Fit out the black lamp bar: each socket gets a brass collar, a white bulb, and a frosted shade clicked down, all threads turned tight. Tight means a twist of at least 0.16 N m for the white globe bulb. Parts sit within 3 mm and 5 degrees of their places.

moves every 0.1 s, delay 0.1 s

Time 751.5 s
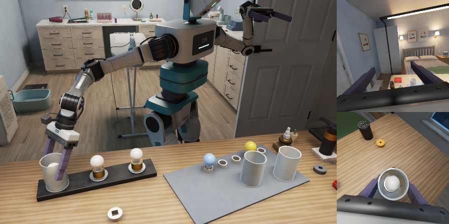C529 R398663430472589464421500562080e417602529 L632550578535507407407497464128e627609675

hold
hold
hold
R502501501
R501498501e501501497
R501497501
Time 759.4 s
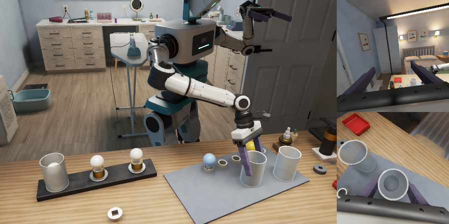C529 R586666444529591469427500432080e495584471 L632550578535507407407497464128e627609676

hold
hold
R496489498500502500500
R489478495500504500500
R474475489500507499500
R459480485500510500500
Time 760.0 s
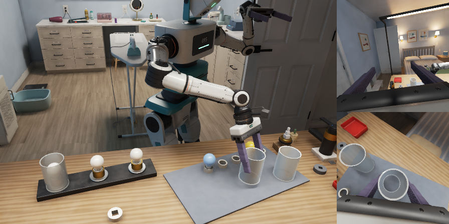C529 R583661443528590468424500435081e492582470 L632550578535507407407497464128e627609676

R452484484501511500500
R450486486501512500500
R449487488500512500500
R449487489500512501500
R449488490500512501500
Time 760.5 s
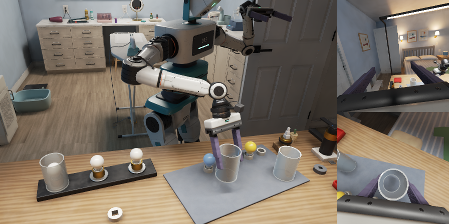C529 R555652435521590463412501453081e471580473 L632550578535507407407497465128e627609676

R449489492500512500500
R448489494500512500500
R448488494500512501500
R448488495500512501500
R448488497500512500500
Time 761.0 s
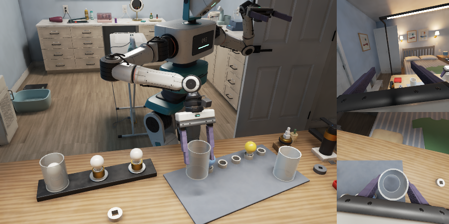C529 R527646431511590459403500474081e450581481 L632550578535507407407497465128e627609676

R447489499500512500500
R447489499500512500500e472508526
R448489500500512501500e474511526
R448489502501512501500
R447489503501512501500
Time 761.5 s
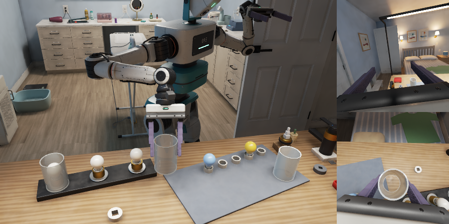C529 R497640430502590457400501497081e433584495 L632550578535507407407497464128e627609676

R447489504500512500500
R448489505499512500500e481508529
R448490506500512501500e484510528
R448490507500512501500
R448491509500512500500
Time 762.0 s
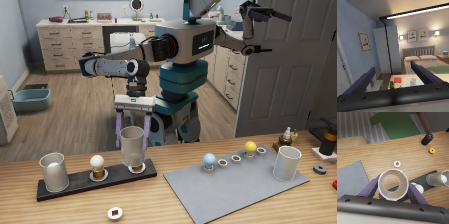C529 R468634433492591458402501520081e422589511 L632550578535507407407497464128e627609676

R447492512500512500500
R449492513500512501500e490505527
R451496514500511501500e492505526
R455501515500510501500e493505527
R470508511500508500500e496504519
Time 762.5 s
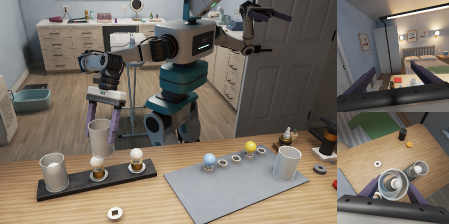C529 R440631440483590461409500541081e416591527 L632550578535507407407497464128e627609676

R487513505500505500500e499505509
R497509501e500501502
R500503501e500500501
hold
hold
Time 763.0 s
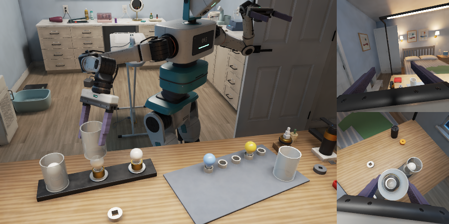C529 R434635442480590462411500546081e414593533 L632550578535507407407497464128e627609676

hold
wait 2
R501512500
R502527501501499500500
R501538501e500508506
R500542500e501510504
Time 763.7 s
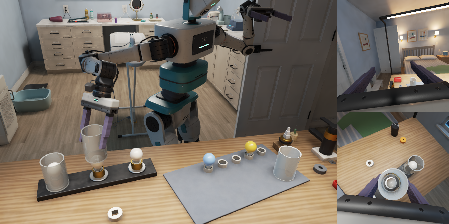C529 R434641442480591462411500546081e414593534 L632550578535507407407497464128e627609676

R500538500e501509504
R500530501e501506502
R501521501500500500500e501504501
R500516501e501504500
R500514501
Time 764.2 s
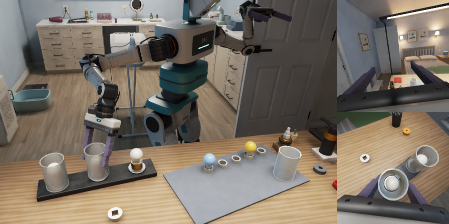C529 R434660442480591463411500546081e415598535 L632550578535507407407497464128e627609676

R500514500
R501517500
R500522500e500499498
R500523500e500498498
R500520501e500499498
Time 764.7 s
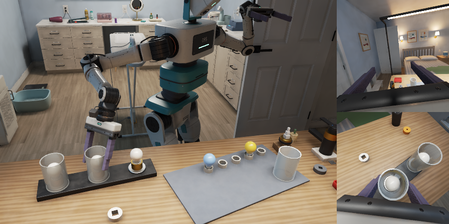C529 R434663442480590461411500546081e415597535 L632550579535507407407497464128e627609676

R500512501e499494498
R501504501
R501503501
R501502500
hold
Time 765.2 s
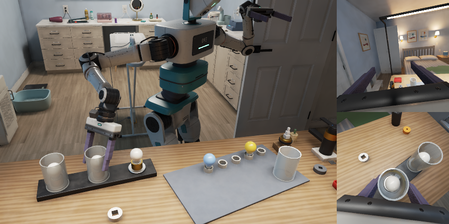C529 R434664442480590461411500546081e414595535 L632550578535507407407497464128e627609676

hold
R501499500
R501497500
hold
hold
hold
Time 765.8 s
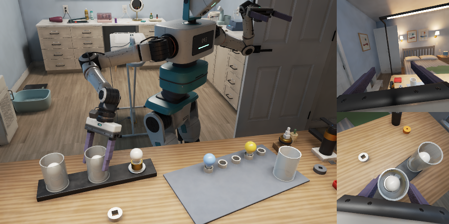C529 R434664442480590462411500546081e414594535 L632550578535507407407497464128e627609676

hold
hold
R501498501
R501499501
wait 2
R501500500502500500519
hold
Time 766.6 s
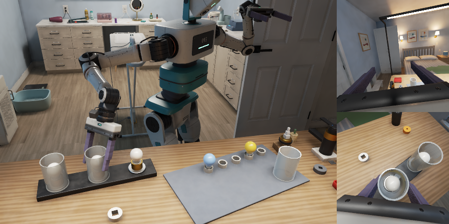C529 R434664442480590461411500546081e414594535 L632550578535507407407497464128e627609676

hold
hold
hold
hold
R499498501
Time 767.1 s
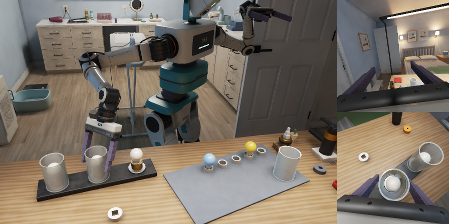C529 R435663442480591463411499546100e415594534 L632550578535507407407497464128e627609676

R500487501
R500473501
R500459500e498493502
R503452499500499500500e499492498
R518458495500495500500e501492489
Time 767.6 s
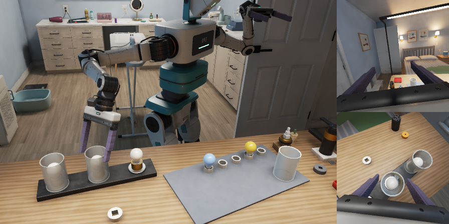C529 R435649442480591462411500546100e414592534 L632550578535507407407497464128e627609676

R535469491500490500506e505493477
R547480488500489500500e507495471
R552488489500489500500e509494468
R554492491500488500500e510495469
R554494493500488500500e512496469
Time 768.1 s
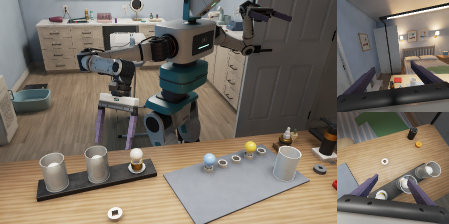C529 R457636437487591460404499529106e417588523 L632550578535507407407497464128e627609676

R554495493500489500500e515495467
R555497494500489499500e517495467
R556497496500488499500e521496467
R555497497500488500500
R555497497500489500500
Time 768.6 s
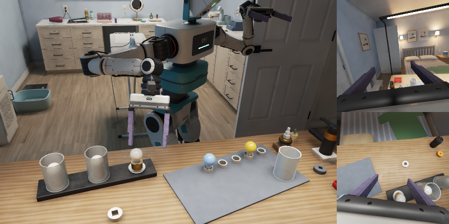C529 R488633434496591458400499507106e426585504 L632550578535507407407497464128e627609676

R555500499501489499500
R556499500500488499500
R555498500500488500500
R555498501500488500500
R555499502500489499500
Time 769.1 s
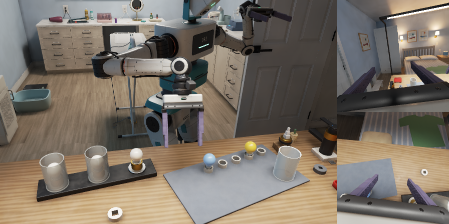C529 R518633434505591459401499485106e442580487 L632550578535507407407497464128e627609676

R555499503500489499500
R554500504500488499500
R555500505500488499500
R555500505500489499500
R554500506499489500500
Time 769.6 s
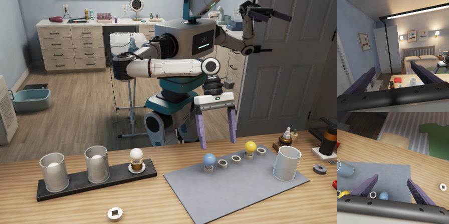C529 R549633436515591461407500464106e463578475 L632550578535507407407497464128e627609676

R554500507499488500500e542495491
R555500508500488499500e540493494
R554501509500488499500e542497496
R554502510500489500500e543499499
R554503511500489499500
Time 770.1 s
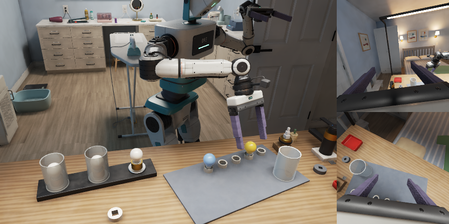C529 R579633441523591466417499444106e486576471 L632550578535507407407497464128e627609676

R553503512500488499500
R552505513500488499500
R552507515499489499500
R551510516499489500500
R547517516500489500500
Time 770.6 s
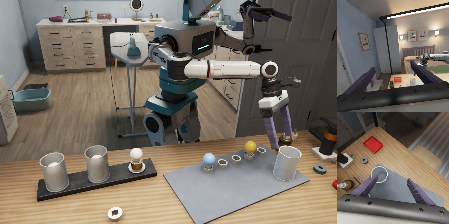C529 R608636448530591472431500427106e511576473 L632550578535507407407497464128e628609676

R539523514500490499500
R523525509500493499500
R508521503499496499500
R501512500499498499500
hold
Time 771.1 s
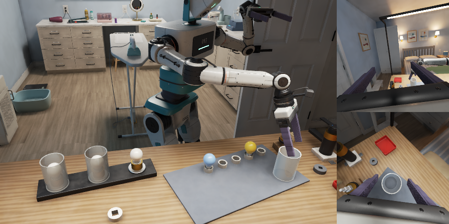C529 R622648453533591476442500419106e526582479 L632550578535507407407497464128e628609676

hold
hold
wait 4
R500511500
R500523500501500500500
R500533501
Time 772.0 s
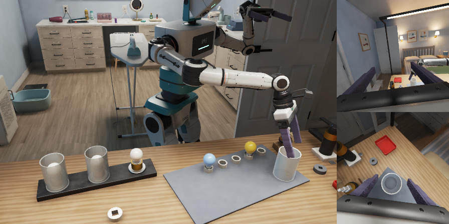C529 R622649453534591476442500418106e525584479 L632550578535507407407497464128e628609676

R501535500
R500530500
R500521500
R500511500
hold
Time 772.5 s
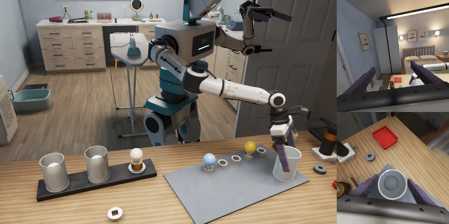C529 R623665453534591476442500419106e526591480 L632550578535507407407497464128e628609676

hold
R500499500500500500464
hold
hold
hold
hold
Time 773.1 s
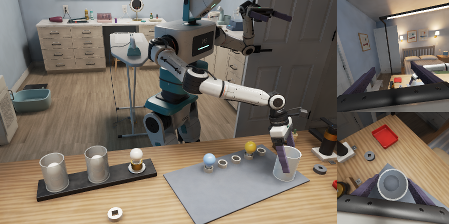C529 R623666453534591476442500418091e527592480 L632550578535507407407497464128e628609676

hold
hold
hold
R496489497500501500500
R489479493500503500500
R475476486500507500500
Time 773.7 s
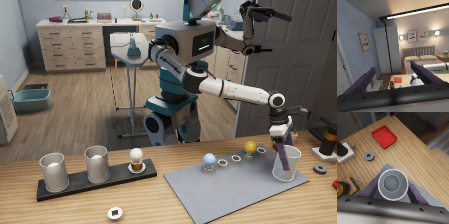C529 R621663452534591476441500419080e526591480 L632550578535507407407497464128e628609676

R460481480500510500500
R452484478500511500500
R450486480500511500500
R450487483500511500500
R449488485500511501500
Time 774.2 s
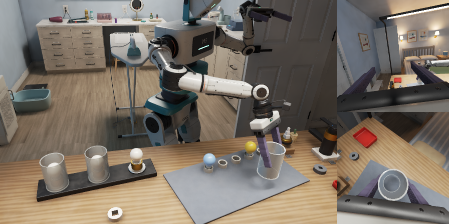C529 R598654442529591469427500432080e507585472 L632550578535507407407497465128e628609676

R448488488501511501500
R448488489501511500500e458492498
R447488491500511500500e457492501
R447488493500511501500
R447489495500511501500
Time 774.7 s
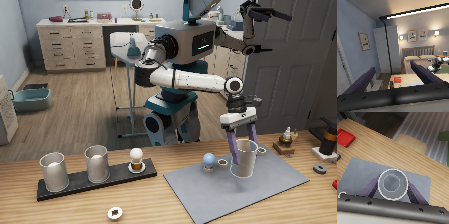C529 R569647436522591464414500449080e482582471 L632550578535507407407497465128e628609676

R447489497500511500500
R446488499501512500500
R446488500501512501500
R447489502500511501500
R447489503500511501500
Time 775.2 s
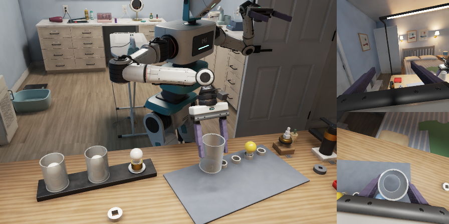C529 R539641435513591461405500469080e459581477 L632550578535507407407497465128e628609676

R447488505500511500500
R447489507501511500500
R447489509501511501500e466505528
R447490511500511501500e469508530
R448490513500511500500e470507532
